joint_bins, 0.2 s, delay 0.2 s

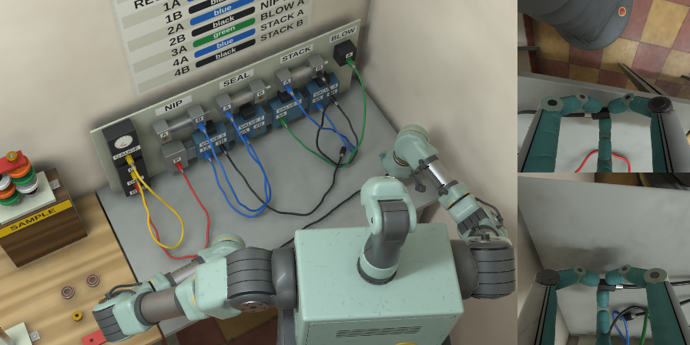R joints 32 20 -37 80 64 -105 -26, 540 -191 24, 17 4 -98, 1 100 4, 14, tips 0 -15 129, 13 4 131, -15 7 131. L joints 2 54 -49 132 67 -106 70, 219 270 28, 0 1 -100, -91 41 0, 14, tips 0 15 130, 12 -5 131, -15 -6 131. Torso joints 511. Base. Camera -454 222 1761, 51 -2 -86, -5 -100 -1

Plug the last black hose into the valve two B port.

125 130 128 134 130 122 134 0 128 128 128 128 128 128 128 128 128 131 128 130 118 127 136 111 0 128 128 128 128 128 129 128 128 128 128 128 128 128
